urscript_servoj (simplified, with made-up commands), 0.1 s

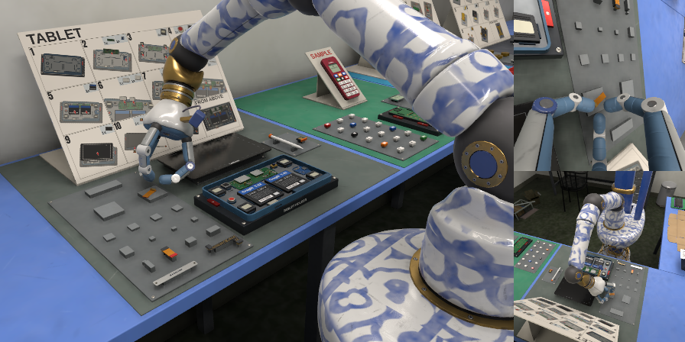R joints 8 58 12 66 26 76 -66, 589 124 26, -26 57 -78, 62 72 32, 16, tips 0 -16 133, 14 8 133, -14 8 133. Torso joints 412. Base. Camera -84 497 419, 65 -61 -45, -68 -73 -1
servoj([0.1405, 1.0083, 0.2045, 1.1484, 0.4455, 1.3267, -1.1507])
rq_move(227)
set_thumb([0.000, -0.016, 0.133])
set_index([0.014, 0.008, 0.133])
set_middle([-0.014, 0.008, 0.133])
set_torso([0.412])
set_base([0.000, 0.000, 0.0000])

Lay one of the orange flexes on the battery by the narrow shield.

servoj([0.1348, 1.0124, 0.2068, 1.1691, 0.4515, 1.2948, -1.1502])
set_index([0.013, 0.008, 0.133])
set_middle([-0.013, 0.008, 0.133])
set_base([0.000, 0.000, -0.0002])
